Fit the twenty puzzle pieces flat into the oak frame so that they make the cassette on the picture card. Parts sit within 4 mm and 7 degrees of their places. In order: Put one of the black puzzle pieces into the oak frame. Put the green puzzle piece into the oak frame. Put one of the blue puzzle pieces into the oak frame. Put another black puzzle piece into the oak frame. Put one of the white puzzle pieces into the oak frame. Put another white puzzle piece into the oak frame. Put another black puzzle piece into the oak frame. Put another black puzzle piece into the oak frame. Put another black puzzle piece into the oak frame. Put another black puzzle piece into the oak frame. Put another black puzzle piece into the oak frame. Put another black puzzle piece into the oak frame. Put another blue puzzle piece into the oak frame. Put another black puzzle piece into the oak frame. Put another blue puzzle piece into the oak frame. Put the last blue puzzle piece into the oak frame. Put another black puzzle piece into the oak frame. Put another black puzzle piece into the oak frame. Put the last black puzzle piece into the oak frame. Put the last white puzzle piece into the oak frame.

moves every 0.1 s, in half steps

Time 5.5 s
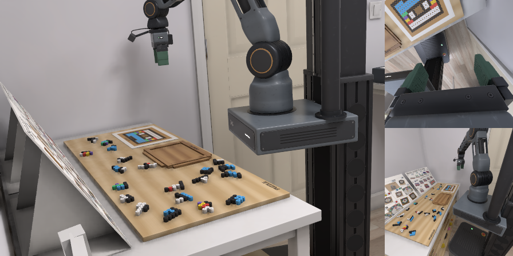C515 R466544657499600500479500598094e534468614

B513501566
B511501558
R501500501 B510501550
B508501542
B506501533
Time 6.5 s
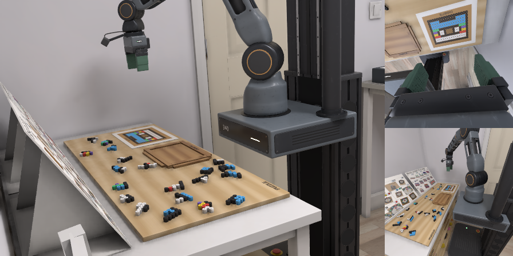C515 R449544630499600500457500590094e525468602

hold
R499502499500500500460 B500500500
R492512497500498500460
R482528493500494500460
R463556483500486500460
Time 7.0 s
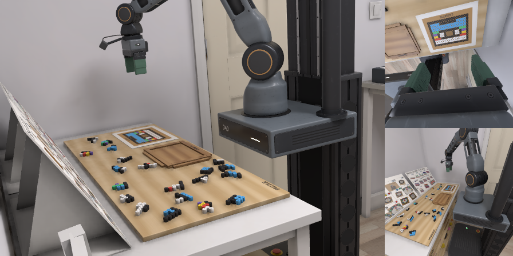C515 R447548629499600500455500589079e523469602

R449580477500480500460
R441594471500478500467
R439596473500478500500
R441594471500478500500
R439594473500478500500
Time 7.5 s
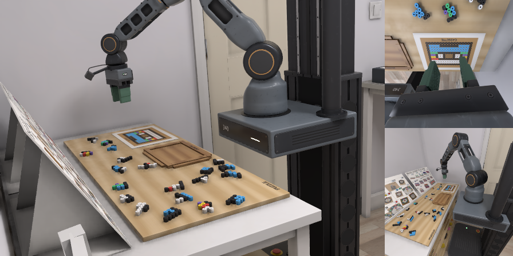C515 R432572622500600500438501579041e505479604

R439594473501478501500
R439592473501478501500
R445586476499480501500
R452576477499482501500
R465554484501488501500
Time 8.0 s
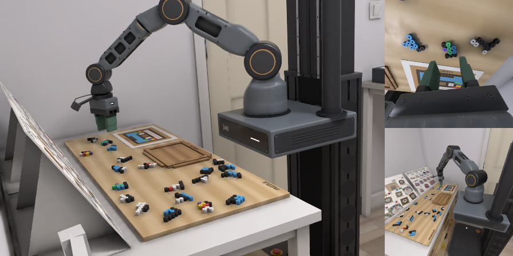C515 R419593616501600500426501567041e488497603

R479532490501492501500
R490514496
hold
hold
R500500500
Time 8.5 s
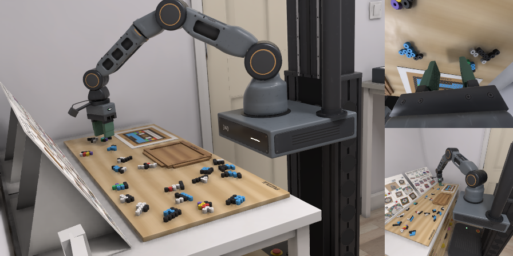C515 R416597615500600500424500565041e486501603

hold
hold
R497502514500498500494
R494506528500494500500
R490510547500488500500
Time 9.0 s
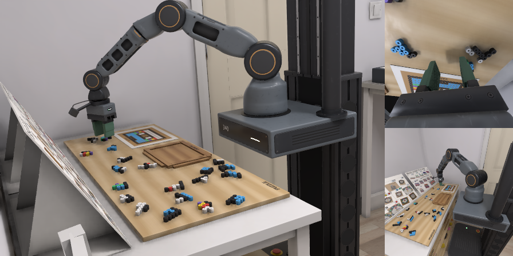C515 R415598619500600500422500562041e485502604

R487512558500484500500
R490512552500488500500
R494508534500492500500
R497502514
R499500504
